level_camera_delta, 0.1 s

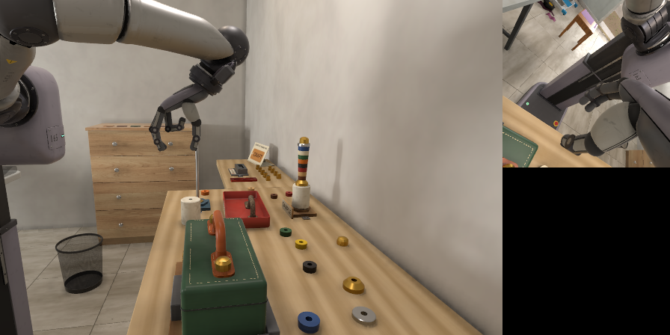R -136 84 568, 0 100 1, -100 0 -1, 45, tips 12 10 104, 20 68 105, 5 68 106, -8 34 55. Base. Camera 1168, 0 21 98, 100 -2 0

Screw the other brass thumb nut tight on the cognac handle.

R499500499499497500499t500500500i500500500m500500500r500500500 B500500500
